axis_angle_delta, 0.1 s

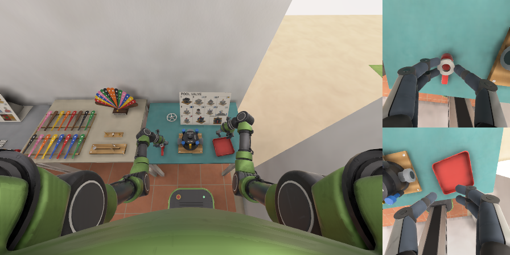R 511 -232 982, 1 0 -100, -8 -100 0, 35, tips 0 -27 146, 12 26 147, -12 26 147. L 501 238 842, 10 3 -99, 6 -100 -2, 25, tips 0 23 145, 12 -19 147, -12 -19 146. Base. Head 0 60. Camera 100 0 1819, 50 0 -87, 0 -100 0

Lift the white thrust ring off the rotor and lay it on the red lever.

right position: 0.0 0.0 0.0; gripper: 3.6; thumb: 0.0 0.0 0.0; index: 0.0 0.0 0.1; middle: 0.0 0.0 0.1
left position: 0.0 -0.1 -0.2; rotation: 0.24 -0.96 0.12 0.2; gripper: 1.0; thumb: 0.0 -0.9 -0.3; index: 0.0 0.9 -0.3; middle: 0.0 0.6 -0.2
base: 0.0 0.0 0.0
head: -0.1 0.0
